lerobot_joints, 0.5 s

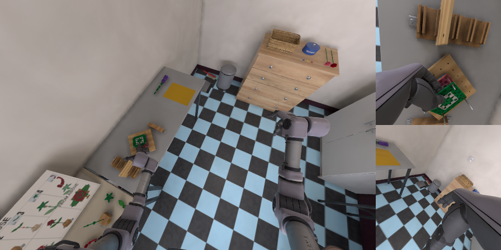R joints 24 25 91 25 -78 1, 592 -425 1120, 0 0 -100, 100 0 0, 96, tips 15 -12 123, 26 105 124, 5 106 125, -16 106 122, -40 102 103. L joints -7 1 79 -25 -45 -139, 442 383 877, 83 46 -31, 31 9 95, 1, tips 15 -40 124, 21 -56 125, 5 -55 125, -12 -43 56, -28 -40 51. Torso joints 656. Base. Camera 222 8 1748, 44 6 -90, 13 -99 0
{"right_j1.pos": 24.4, "right_j2.pos": 24.7, "right_j3.pos": 91.2, "right_j4.pos": 24.6, "right_j5.pos": -78.5, "right_j6.pos": 0.5, "right_grip.pos": 100, "right_thumb_x.pos": 15.0, "right_thumb_y.pos": -12.1, "right_thumb_z.pos": 123.1, "right_index_x.pos": 25.9, "right_index_y.pos": 105.4, "right_index_z.pos": 124.4, "right_middle_x.pos": 5.0, "right_middle_y.pos": 106.3, "right_middle_z.pos": 125.3, "right_ring_x.pos": -16.1, "right_ring_y.pos": 106.2, "right_ring_z.pos": 121.7, "right_little_x.pos": -39.7, "right_little_y.pos": 102.0, "right_little_z.pos": 103.2, "left_j1.pos": -7.2, "left_j2.pos": 1.4, "left_j3.pos": 79.2, "left_j4.pos": -25.0, "left_j5.pos": -44.9, "left_j6.pos": -139.4, "left_grip.pos": 1, "left_thumb_x.pos": 15.2, "left_thumb_y.pos": -39.6, "left_thumb_z.pos": 123.7, "left_index_x.pos": 21.2, "left_index_y.pos": -55.5, "left_index_z.pos": 125.4, "left_middle_x.pos": 5.0, "left_middle_y.pos": -54.8, "left_middle_z.pos": 125.2, "left_ring_x.pos": -11.8, "left_ring_y.pos": -42.8, "left_ring_z.pos": 55.7, "left_little_x.pos": -27.8, "left_little_y.pos": -40.3, "left_little_z.pos": 51.1, "t1.pos": 656.2, "forward.pos": 0.0, "left.pos": 0.0, "turn_left.pos": 0.0}

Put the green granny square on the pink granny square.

{"right_j1.pos": 24.4, "right_j2.pos": 24.8, "right_j3.pos": 91.2, "right_j4.pos": 24.6, "right_j5.pos": -78.5, "right_j6.pos": 0.5, "right_grip.pos": 100, "right_thumb_x.pos": 15.0, "right_thumb_y.pos": -12.0, "right_thumb_z.pos": 123.1, "right_index_x.pos": 25.9, "right_index_y.pos": 105.4, "right_index_z.pos": 124.4, "right_middle_x.pos": 5.0, "right_middle_y.pos": 106.3, "right_middle_z.pos": 125.3, "right_ring_x.pos": -16.1, "right_ring_y.pos": 106.2, "right_ring_z.pos": 121.8, "right_little_x.pos": -39.7, "right_little_y.pos": 102.0, "right_little_z.pos": 103.2, "left_j1.pos": -2.6, "left_j2.pos": 3.2, "left_j3.pos": 81.3, "left_j4.pos": -10.8, "left_j5.pos": -62.1, "left_j6.pos": -149.6, "left_grip.pos": 6, "left_thumb_x.pos": 15.1, "left_thumb_y.pos": -35.1, "left_thumb_z.pos": 123.6, "left_index_x.pos": 21.8, "left_index_y.pos": -59.5, "left_index_z.pos": 125.2, "left_middle_x.pos": 5.0, "left_middle_y.pos": -59.4, "left_middle_z.pos": 125.2, "left_ring_x.pos": -11.7, "left_ring_y.pos": -42.8, "left_ring_z.pos": 55.7, "left_little_x.pos": -27.3, "left_little_y.pos": -39.5, "left_little_z.pos": 51.6, "t1.pos": 656.2, "forward.pos": 0.1, "left.pos": -0.1, "turn_left.pos": 0.0}
